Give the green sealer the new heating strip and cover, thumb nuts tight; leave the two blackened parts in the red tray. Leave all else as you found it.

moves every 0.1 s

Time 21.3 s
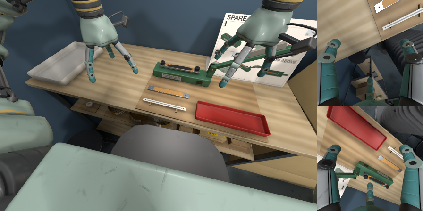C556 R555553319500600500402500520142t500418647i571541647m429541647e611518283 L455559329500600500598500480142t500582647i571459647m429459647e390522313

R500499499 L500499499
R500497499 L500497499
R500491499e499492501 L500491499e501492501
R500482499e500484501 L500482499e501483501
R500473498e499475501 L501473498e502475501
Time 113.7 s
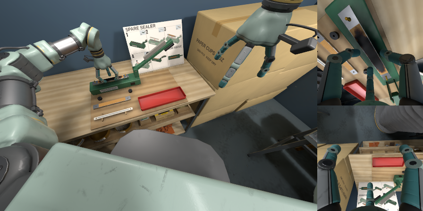C556 R555554319500600500402500520142t500418647i571541647m429541647e611517282 L419613376500600500466500594055t500535647i530482646m469482646e385552314

L501511499
L501506499
hold
hold
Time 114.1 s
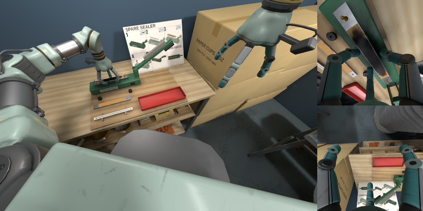C556 R555554319500600500402500520142t500418647i571541647m429541647e611517282 L419616376500600500466500594055t500535647i530482646m469482646e385554314

hold
Lt500496500i497502500m503502500
Lt500488500i490506500m510506500
Lt500488500m510506500
Lt500495500i494504500m507504500
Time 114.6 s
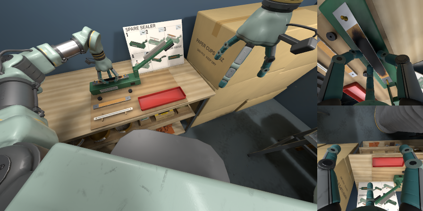C556 R555554319500600500402500520142t500418647i571541647m429541647e611517282 L419616376500600500466500594038t500527647i523486647m477486647e385554314

Lt500498499i498501499m502502499
Lt500494497i495504497m505504497
Li496504497m504504497
Lt500491497i494505498m506505498
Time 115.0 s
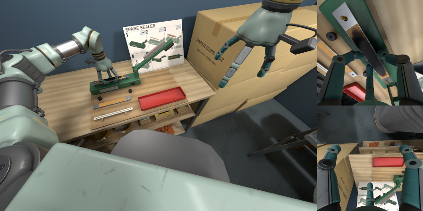C556 R555554319500600500402500520142t500418647i571541647m429541647e611517282 L419616376500600500466500594035t500527647i521487645m479487645e385554314

Lm504505498
Li496506499
Lm503506499
hold
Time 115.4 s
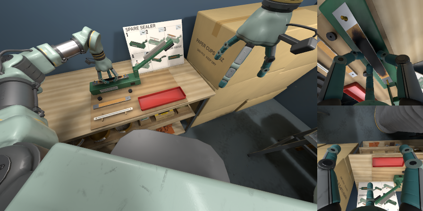C556 R555554319500600500402500520142t500418647i571541647m429541647e611517282 L419616376500600500466500594034t500527647i520487646m480487646e385554314

L501497498
L501492498i498506498
L500487498i495504497m505504497
L500483499
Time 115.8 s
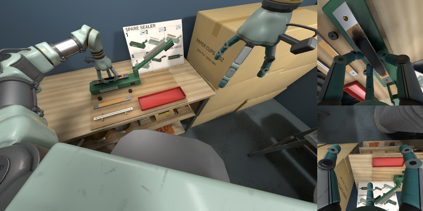C556 R555554319500600500402500520142t500418647i571541647m429541647e611517282 L419613376500600500466500594033t500527647i519487645m481487646e385553314

L500481499
L501478499i497505499
L501476499
L501481499
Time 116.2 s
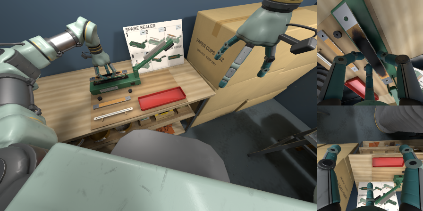C556 R555554319500600500402500520142t500418647i571541647m429541647e611517282 L419606376500600500466500594032t500526647i518487645m482487645e385550314

L501488498
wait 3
L501498499
hold
hold
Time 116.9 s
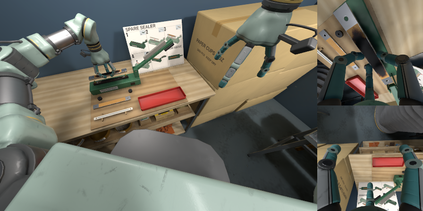C556 R555554319500600500402500520142t500418647i571541647m429541647e611517282 L419605376500600500466500594031t500526647i518487645m482487645e385548314

Li496505498
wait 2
L511498484
L523498470500501501500
L536498456
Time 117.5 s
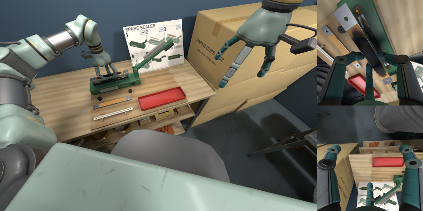C556 R555554319500600500402500520142t500418647i571541647m429541647e611517282 L424605370499600500466500594031t500526647i518487645m482487645e384549312

L544499451499500501500
L552502453499500501500
L558505460
L564507472
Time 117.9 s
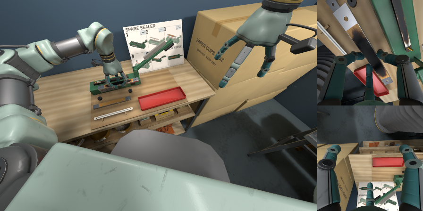C556 R555554319500600500402500520142t500418647i571541647m429541647e611517283 L442606355498600499466500594031t500526647i518487645m482487645e385551314

L567509481499500501500
L569511488
L570512492
L570512493
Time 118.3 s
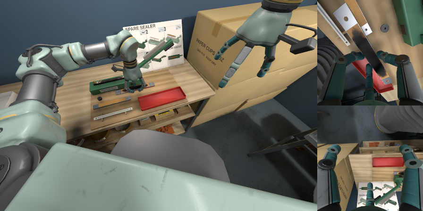C556 R555554319500600500402500520142t500418647i571541647m429541647e611517282 L466610351497600498466500594031t500526647i518487645m482487645e400554324

L570511494
L570512494
L568511494
L558510495
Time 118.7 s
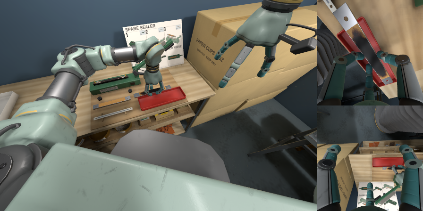C556 R555554319500600500402500520142t500418647i571541647m429541647e611517282 L490615350497600498466500594031t500526647i518487645m482487645e421558332

L545508496
L528505497
L514501498
L505499499
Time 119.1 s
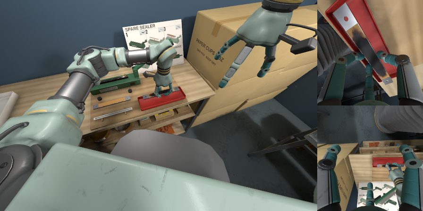C556 R555554319500600500402500520142t500418647i571541647m429541647e611517282 L500617349497600498466500594031t500526647i518487645m482487645e433560334

hold
hold
hold
Lt500492498i496505497m502505499
hold
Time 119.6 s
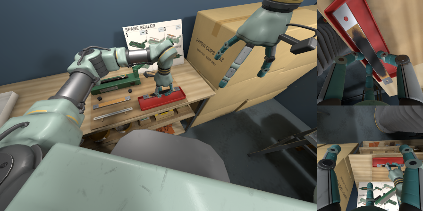C556 R555554319500600500402500520142t500418647i571541647m429541647e611517282 L500617349497600499466500594031t500526647i518487645m482487645e433560334

hold
Lt500492497i498504499m504504498
hold
L498499499
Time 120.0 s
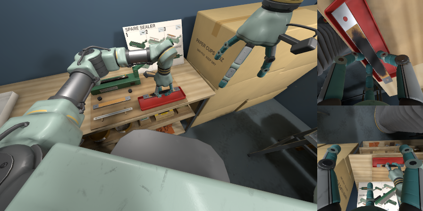C556 R555554319500600500402500520142t500418647i571541647m429541647e611517282 L500617349497600499466500594031t500526647i517487645m482487645e433560334

hold
hold
hold
L500504498501500499500
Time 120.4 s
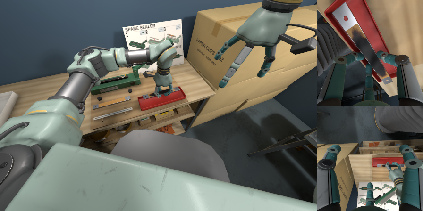C556 R555554319500600500402500520142t500418647i571541647m429541647e611517282 L500617349497600499466500594031t500526647i517487645m482486645e433560334

L500510496501500498500
L500518496
L499521497
L499523499
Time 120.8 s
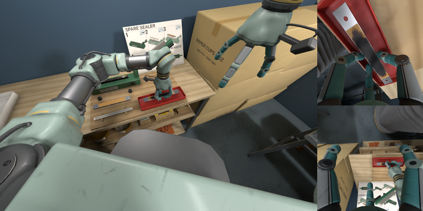C556 R555554319500600500402500520142t500418647i571541647m429541647e611517282 L500623348499600499466500594031t500526647i517487645m482486645e432564334

L499521499
L499515499
L500507499
hold
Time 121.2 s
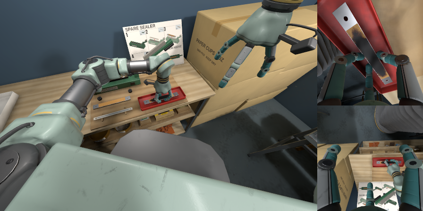C556 R555554319500600500402500520142t500418647i571541647m429541647e611517282 L500629348499600499466500594031t500526647i517487645m482486645e432568333

L500499499
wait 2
Lt500496498i499502499m501503499
Lt500501500i499500500m500501500
Lt500501500i501499500m499499500
Lt500502500i503499500m497498500
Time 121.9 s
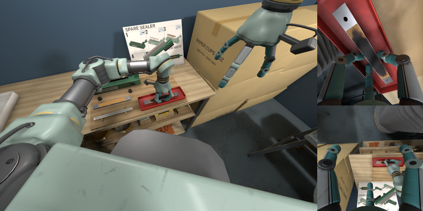C556 R555554319500600500402500520142t500418647i571541647m429541647e611517282 L500629349499600499466500594033t500528647i518486645m482486645e432568333

Lt500503500i504498500m496498500
L499496499t500503500
L499482499i504499501m497499501
L496468500i504500501m496500501e498483503
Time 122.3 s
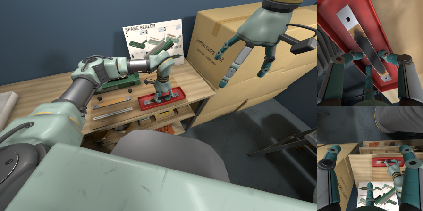C556 R555554319500600500402500520142t500418647i571541647m429541647e611517282 L500626348499600499466500594041t500531647i522484645m478484645e432567333

L485466504501500499500i504500501m496500501e486483501
L475475507i503500501
L477487506500500499500i503500501m498500501
L486494503
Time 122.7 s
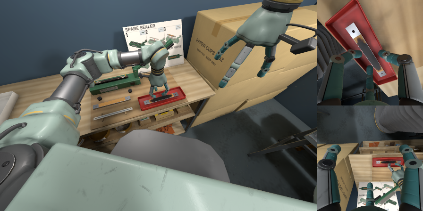C556 R555554319500600500402500520142t500418647i571541647m429541647e611517283 L494618351500600500466500594045t500531647i526484647m474484646e426562333

hold
Lm499500500
hold
L500499499
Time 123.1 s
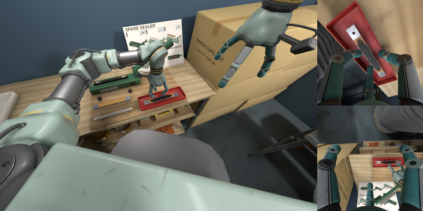C556 R555554319500600500402500520142t500418647i571541647m429541647e611517282 L493618351500600500467500594046t500531647i527484647m473484647e425562333

hold
Lt500502501i503499501m498499501
Lt500515504i513493504m487493504
Lt500532504i528484504m472484504
Lt500540500i537478500m462479500
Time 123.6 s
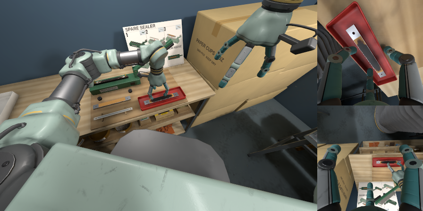C556 R555554319500600500402500520142t500418647i571541647m429541647e611517282 L493618351500600500467500594090t500554652i545474652m455474651e425562333

Lt500533496i532481496m468482496
Lt500522495m481489495
hold
hold
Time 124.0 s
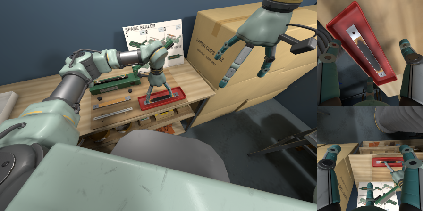C556 R555554319500600500402500520142t500418647i571541647m429541647e611517282 L493618351500600500467500594142t500582647i570459647m430460647e425562333

hold
L492482502t500497500i499501500m501501500
L481466505t500486500i492505500m509505500
L461463512t500487500i490506500m510506500
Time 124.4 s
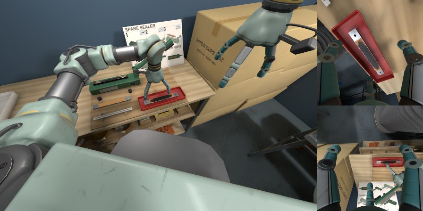C556 R555554319500600500402500520142t500418647i571541647m429541647e611517282 L489611352500600500467500594134t500574647i565462648m435463647e423559332

L445474517t500490499i491505499m509505499
L433487521t500494499i492505499m509505499
L429494523t500495500i491505500m510506500
L429496523t500495500i490506500m511506500
